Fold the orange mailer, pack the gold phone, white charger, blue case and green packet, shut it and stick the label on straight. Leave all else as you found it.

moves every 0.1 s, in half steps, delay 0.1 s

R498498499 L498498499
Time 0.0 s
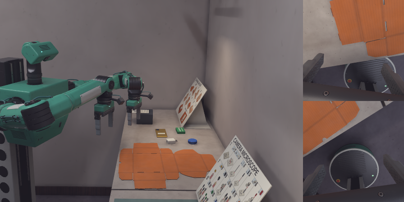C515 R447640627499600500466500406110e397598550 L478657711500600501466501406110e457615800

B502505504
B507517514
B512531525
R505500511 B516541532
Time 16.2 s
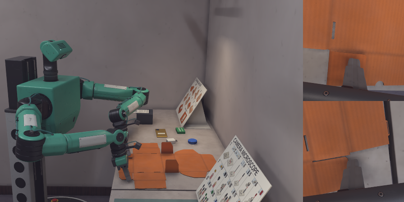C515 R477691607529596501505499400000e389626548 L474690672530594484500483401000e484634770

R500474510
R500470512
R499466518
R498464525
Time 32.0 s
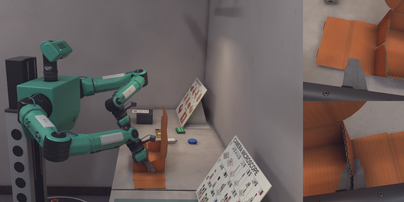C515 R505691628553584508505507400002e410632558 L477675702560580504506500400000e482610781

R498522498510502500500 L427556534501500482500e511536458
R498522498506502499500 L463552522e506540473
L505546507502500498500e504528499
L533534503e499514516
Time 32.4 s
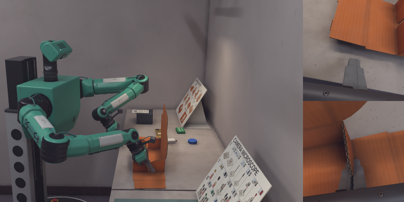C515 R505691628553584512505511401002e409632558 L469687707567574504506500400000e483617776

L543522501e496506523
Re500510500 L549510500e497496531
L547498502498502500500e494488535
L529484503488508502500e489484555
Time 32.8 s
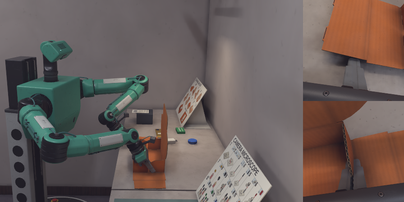C515 R505691628553584512505511401002e409632558 L479689707567574504505500400000e482616782

L509470503480516503500
R498522500496500499500 L503456491479518506500
R498522500490500500500 L503448479481516505500
R498522498486500498500 L502448465483514505500e489476530
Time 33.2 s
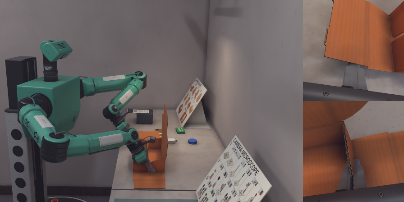C515 R505691628554584510504509401002e409632558 L481681705563576485494486401000e479612795

R498522498484500499500 L503454457483512507500e492478515
R498522498484500499500 L508460452485510507500e496482503
R498522498484500499500 L510466450489508506500
L509474446493506507500
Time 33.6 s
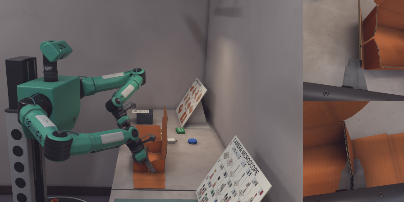C515 R505691628554584501504499400002e412631560 L482673696558577473488475404000e478608796

L508482448497502507500
L505490467
hold
hold
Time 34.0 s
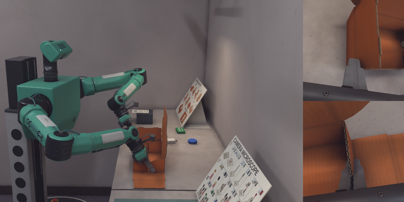C515 R505691628554584501504499400002e413631560 L483670688555578471488474404000e480608790

L500500500
hold
hold
L522482496499504508500
L543466493501506516500
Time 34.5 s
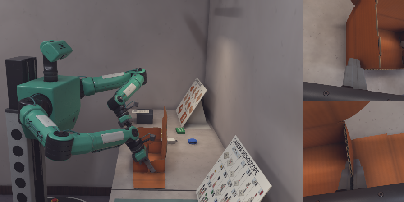C515 R505691628554584501504499400002e413631560 L485669688553579470487473405000e479607792

L562466492502502512500e492478513
L570478493505498503516e497482496
L572490494510494500500e503486479
L568500493514492500534
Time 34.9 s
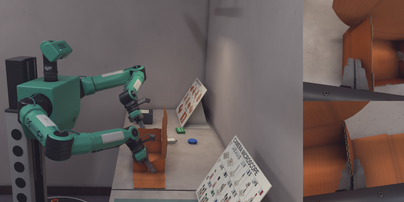C515 R505691628554584501504499400002e412631560 L499664687549584474489477403016e478603792

L549506488514492500500
L528514485512492500515
L512522484510494498500
L501528482508494499510
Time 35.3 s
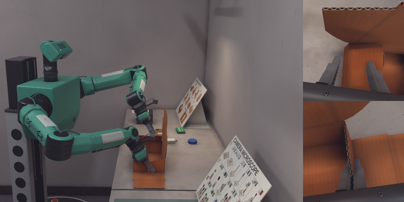C515 R505691628554584501504499400002e413631560 L507667684550586485494486401050e480602783

L496532487506496499500
L492534489
L491536493
L489538498502500500495e505514491
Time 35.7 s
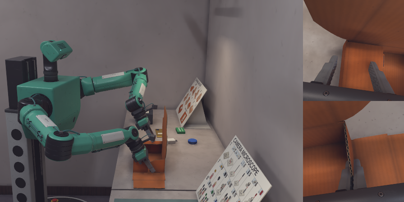C515 R505691628554584501504499400002e413631560 L506673682551585488496488401060e482606779

L490538502506496501500
L489544508514494502492
L491544510514494502500
L494542511511496502494
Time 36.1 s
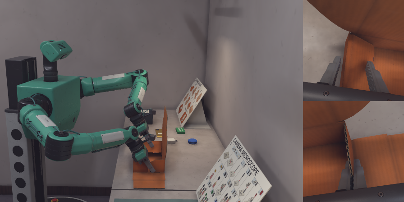C515 R505691628554584501504499400002e413631560 L504681682551586495500494400048e483608774

L496538511511496502500
L495530509508496501500
L498518511506496501500
L499504516
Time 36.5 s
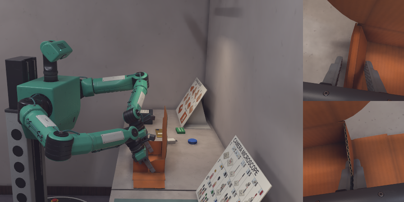C515 R505691628554584501504499400002e412631560 L504687684550586501503500400042e483611771

hold
hold
hold
L500500502500500500490e500494500
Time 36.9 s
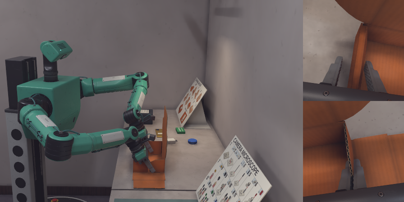C515 R505691628554584501504499400002e412631560 L503687685550587502503500400042e483611772

hold
L501500504
hold
L500502500500500500486
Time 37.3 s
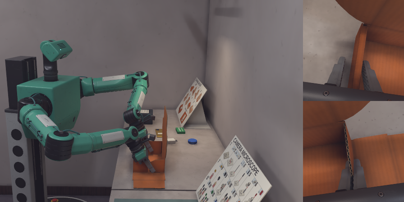C515 R505691628554584501504499400002e412631560 L504687686550587502503500400032e483610772

L501506494
L501506492500500500482
hold
hold
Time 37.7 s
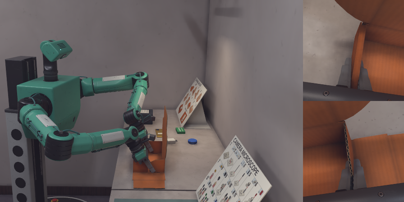C515 R505691628554584501504499400002e412631560 L504688685550587502503501400009e483610771

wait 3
L499512494498500500507
L499520494
L499530492
L499538492498502500507
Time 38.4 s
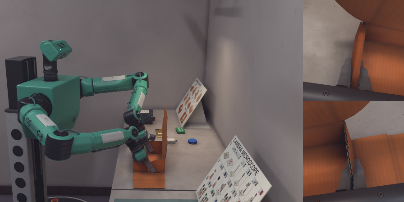C515 R505691628554584501504499400002e413631560 L504689685551586503504501400010e483611770

L498540490
L498544490
L500544490497500496507
hold
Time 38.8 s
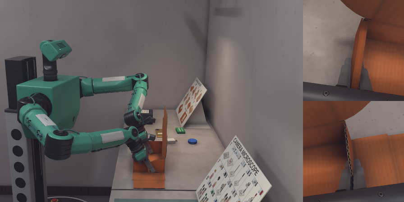C515 R505691628554584501504499400002e413631560 L503690685548588502503501400010e484613771

hold
L503542491
L503544491
hold
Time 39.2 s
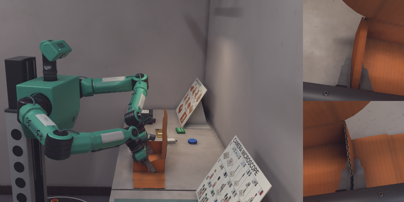C515 R505691628554584501504499400002e413631560 L503691685547588502503500400010e484613771

L502544489
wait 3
L502546489
L502548489
hold
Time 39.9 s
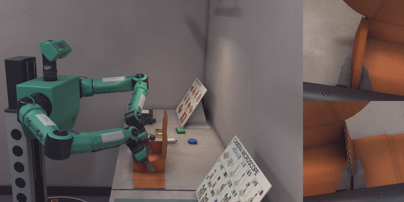C515 R505691628554584501504499400002e413631560 L503691685547588501504500400010e484614771

hold
hold
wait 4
R500522498496498499533 L502532489e501506484
R500520498 L502514489
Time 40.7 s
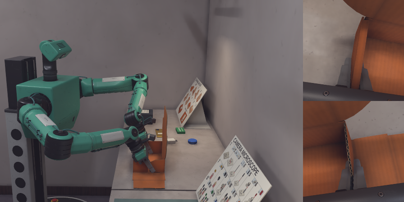C515 R505691628554584501504499400002e413631560 L503691685547588501504500400010e483613771

R500512498 L502498489
R499502504 L502484489
R499492504 L502484489
R499482504 L499488494499500494500
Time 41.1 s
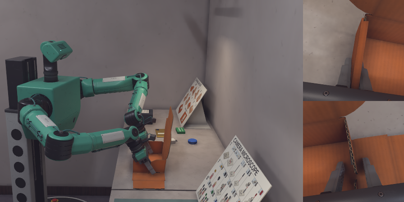C515 R505691627554584500505497400035e412631560 L504689684548588502503501400010e483611770

hold
hold
R498498502
hold
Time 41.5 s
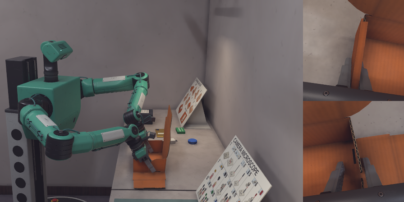C515 R505689628554584500505497400035e413630560 L504688684550587502503501400009e483611770

L498500500
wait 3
L496500503
L494500503
hold
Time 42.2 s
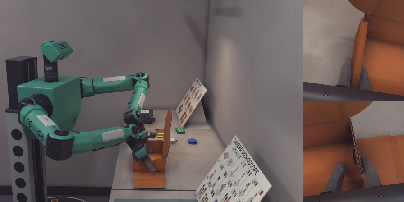C515 R505689628555584500505497400035e413630560 L503688684550587502503501400009e483611770

hold
hold
L498508500
L498518500
L498522502
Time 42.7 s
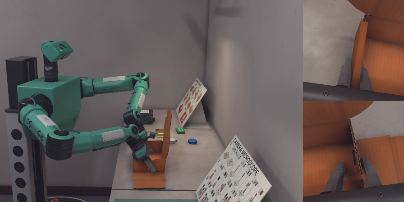C515 R505689628555584500505497400035e413630560 L503689684549587502503501400009e483612770

L498528502
L498536502
L498542502
L499542504e502520488
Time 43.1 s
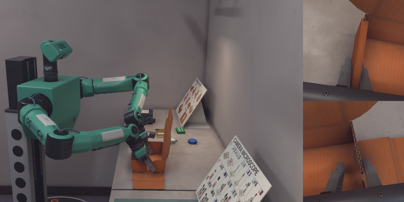C515 R504688628555584500505497400035e413630560 L503690683548588502503500400010e484613770

hold
hold
hold
hold
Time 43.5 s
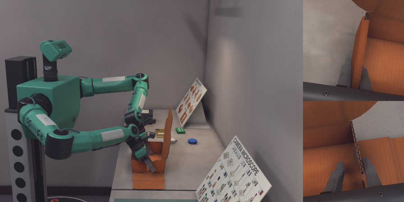C515 R505689628555584500505497400035e413630560 L503691683547588502503500400009e484613770

hold
hold
L501540504
L501542504
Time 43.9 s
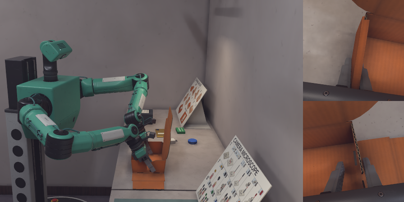C515 R505689628555584500505497400035e413630560 L503691683547588502503500400009e484613770

hold
L501544504
hold
hold
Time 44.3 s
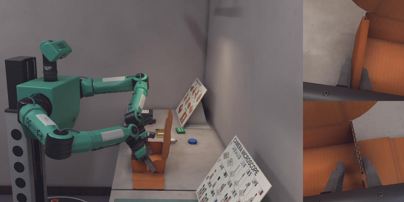C515 R505688628555584500505497400035e413630560 L503691683547588502503500400009e484613770

hold
hold
hold
hold
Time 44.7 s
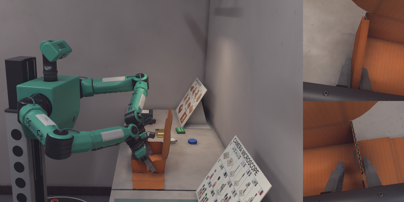C515 R505688628555584500505497400035e413630560 L503691683547588502503500400009e484613770

L501546504
hold
hold
hold
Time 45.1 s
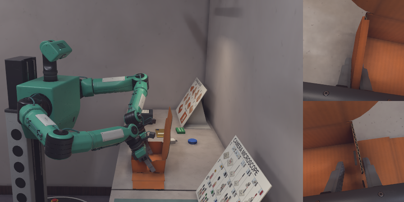C515 R504688628555584500505497400035e413630560 L503691683547588502503500400009e484613770

hold
hold
hold
hold
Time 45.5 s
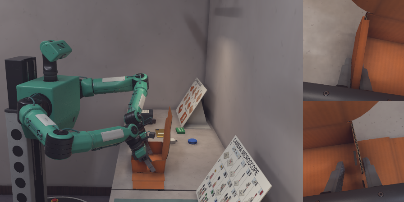C515 R505688628555584500505497400035e413630560 L503691683547588502503500400009e484613770

hold
hold
hold
hold
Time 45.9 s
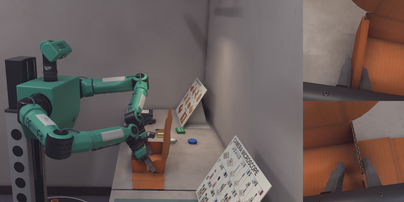C515 R505688628555584500505497400035e413630560 L503691683547588502503500400009e484613770

hold
hold
L501552504
L501556504
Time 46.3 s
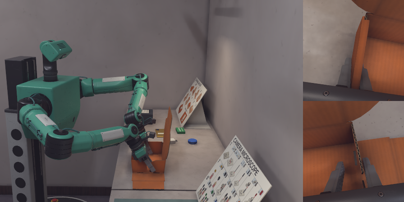C515 R505688628555584500505497400035e413630560 L503691683547588502503500400009e484613770

hold
hold
hold
hold
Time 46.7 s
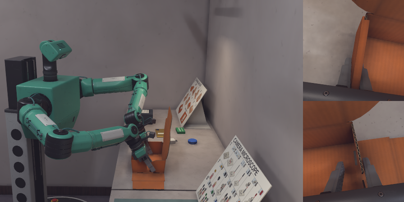C515 R504688628555584500505497400035e413630560 L503691683547588501503500400009e484613770

hold
hold
hold
L505552505504500485517
L507546505505500479500
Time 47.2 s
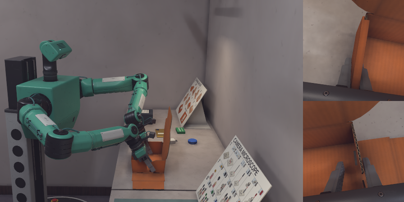C515 R504688628555584500505497400035e413630560 L503691683547588501503500400009e484613770

L509544507508500476500
L508544511511500478500
L508542511512498476500
L508542513514498475500
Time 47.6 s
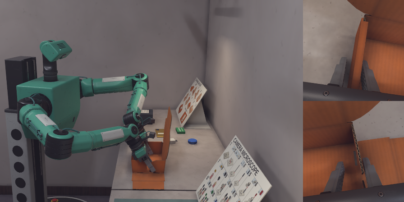C515 R505688628555584500505497400035e413630560 L504690684551586504503503400026e484612768

L508544511511498478500
hold
hold
hold
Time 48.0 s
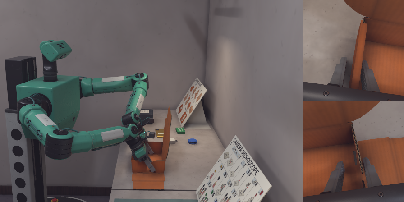C515 R504688628555584500505497400035e413630560 L504690684554584507503506400026e484612767

hold
hold
hold
L501536504502500489493
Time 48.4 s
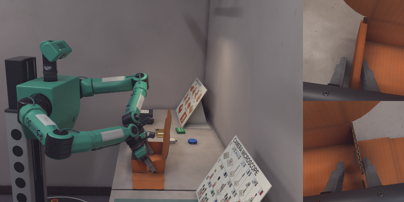C515 R504688628555584500505497400035e413630560 L504690684554584507503506400026e484612767

R496496499 L496524501497500496500e501510496
R473464496502502500500 L494510499494498499500e501502504
R448430490504504499480 L494498499492498499481
R436420480504504499500 L494494499495500497500
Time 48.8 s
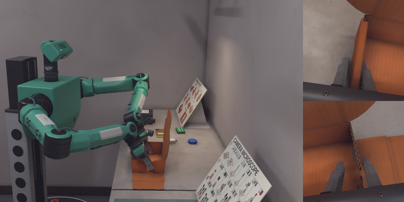C515 R499681627555584501503499400032e408627557 L503690683548588502503501400009e483612770

R434430468502504498500 L496496501497500494500
R440458445501502494500 L498498500495500495500
R447490426501502492485 L500500502491500497500
R443522426500500490500 L500500502489500498500
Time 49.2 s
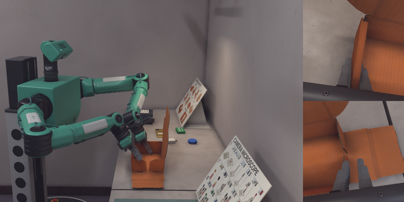C515 R487672615558581500501500400000e390624548 L503690683550587499503497400009e483612771

R435542438500500486500 L501500504488500500500
R431554450500500486500 L499500504488500500500
R437556462500500488500 L499498504490500500500
R470554477499500492500 L500498502494500499500
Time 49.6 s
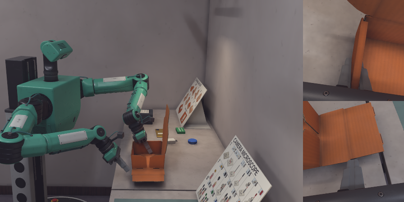C515 R473682603566575501501500400000e366628543 L503690684550586492503489401009e483614776

R507546493
R533534503500500500500e537510504
R543520505e548506506
R547506504e550506508
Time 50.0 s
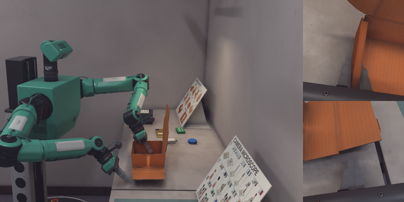C515 R478690602567574501501500400000e371630544 L503690684550586492503489401009e483614776

R543500503502498502500e544504509
R526484500509492503500e514488502
R508468499517484505500e483482495
R500454510521482507500e485480496 L496500501504502499500
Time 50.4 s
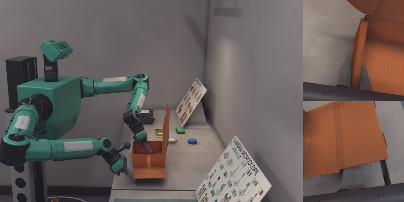C515 R484687602565576510508507401000e373628544 L503690683550586492504488401009e483614776

R498448527519484507500e498482498 L496500501510502500500
R500450538517486505500 L498500500514502500500
R501454544515488506500 L498500502516502499500
R502460550513490508500 L498500502516502499500
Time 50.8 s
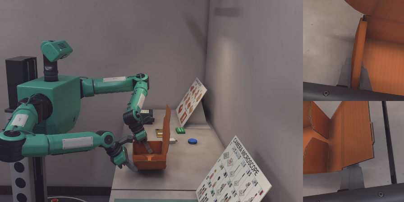C515 R484677609559576527517521404000e374625544 L503690683550587498505495400009e483613772

R505466554510492509500 L498500500516504497500
R507474556505494507500 L498500500512504498500e500488476
R507480554503498506500
R504486536
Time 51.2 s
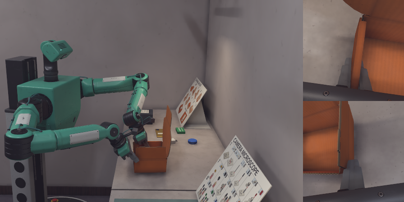C515 R486672620553578533520526406000e382624546 L503689683549587503505501400009e483611769

L498500502
R498500502500500500500
hold
R503496504500500502500
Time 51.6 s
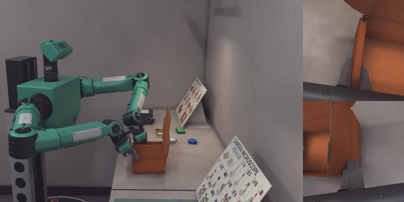C515 R486671621553578533519526406000e383623546 L503690683550587504503503400009e483611768

R519482503499498508500
R537468504498496514500
R554468507498498511500
R567474511494502503516e567478528
